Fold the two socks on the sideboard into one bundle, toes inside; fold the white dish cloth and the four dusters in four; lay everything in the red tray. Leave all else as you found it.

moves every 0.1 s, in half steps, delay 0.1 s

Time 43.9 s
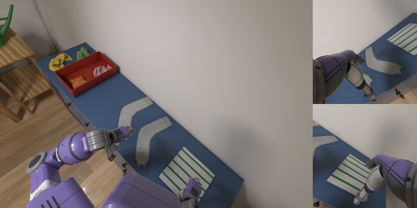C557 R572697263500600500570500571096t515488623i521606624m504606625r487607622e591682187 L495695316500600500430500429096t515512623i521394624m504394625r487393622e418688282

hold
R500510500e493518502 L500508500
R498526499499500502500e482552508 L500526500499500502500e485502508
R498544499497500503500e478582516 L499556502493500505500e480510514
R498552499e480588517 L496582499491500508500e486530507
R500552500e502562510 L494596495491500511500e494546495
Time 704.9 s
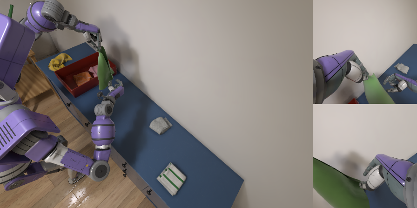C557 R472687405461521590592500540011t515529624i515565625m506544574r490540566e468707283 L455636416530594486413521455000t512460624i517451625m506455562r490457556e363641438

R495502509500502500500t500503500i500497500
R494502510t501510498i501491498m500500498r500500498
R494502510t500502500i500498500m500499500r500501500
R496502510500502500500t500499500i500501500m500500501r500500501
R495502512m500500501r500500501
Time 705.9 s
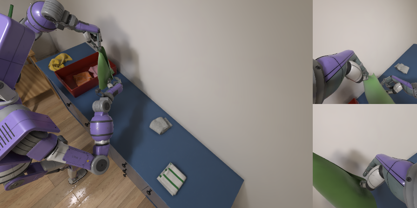C557 R469688411464521591593500537007t515531624i516562625m506544574r490540566e466712291 L455636416530594486413521455000t512460624i517451625m506455562r490457556e363641438

R497502513500502500500
hold
hold
hold
hold
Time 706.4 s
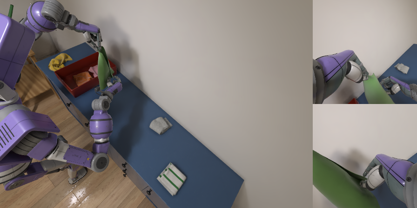C557 R468688413465521591593500536007t515531624i516562625m506544574r490540566e465714294 L455636416530594486413521455000t512460624i517451625m506455562r490457556e363641438

hold
hold
Rt500502500i500498500
Rt500504500i500497500
hold
Rt500504500i500496500
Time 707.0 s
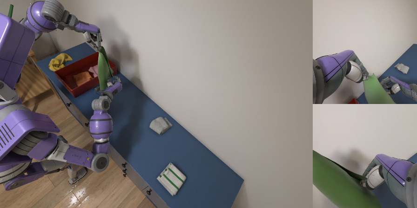C557 R468688413465521591593500536002t515534624i516560625m506544574r490540566e465714294 L455636416530594486413521455000t512460624i517451625m506455562r490457556e363641439

Rt500503500
Rt500503500i500496500
Rt500503500i500496500
Rt500503500i501496500
Rt500503500i501496500
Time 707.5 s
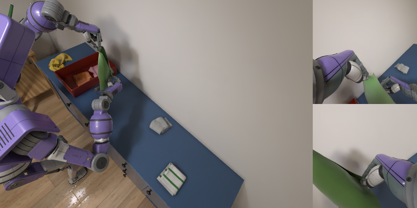C557 R468688413465521591593500536000t515539624i516555625m506544574r490540566e465714294 L455636416530594486413521455000t512460624i517451625m506455562r490457556e363641439

Rt500503500i501496500
Rt500504500i501495499
Rt500505500i501494499
Rt500506500
Rt500507499
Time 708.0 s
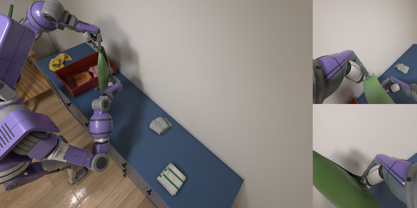C557 R468688413465521591593500536000t515540625i517553626m506544574r490540566e465714294 L455636416530594486413521455000t512460624i517451625m506455562r490457556e363641439

Rt500507498i500494498
Rt501515494i502485494m500500498r500500498
Rt502522490i503477490m500500497r500500497
Rt502524489i504476489m500500497r500500497
Rt502523490m500500497r500500497
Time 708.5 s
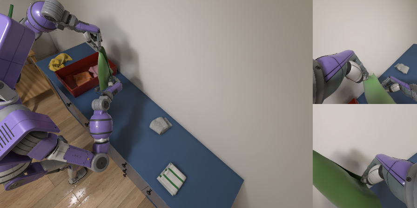C557 R468688413465521591593500536000t515542625i518551626m506544572r490540564e465714294 L455636416530594486413521455000t512460624i517451625m506455562r490457556e363641439

Rm500500497r500500497
Rm500500497r500500497
Rm500500497r500500497
Rm500500497r500501497
Rm500500497
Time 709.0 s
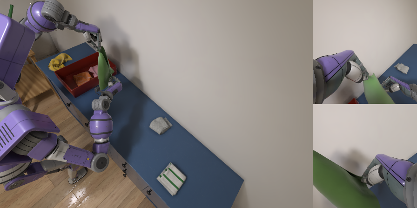C557 R468688413465521591593499536000t514542624i517551626m507544567r490540559e465714294 L455636416530594486413521455000t512460624i517451625m506455562r490457556e363641439

Rm500500497r500501498
R501498498498498499500m500500497r500501498 L499500502500502500500
R508490491492494493500m500501498 L495502509499510502500
R515484486488490490500r500501499 L491504516496516502500
R516482485485486487500 L490506521496520502500
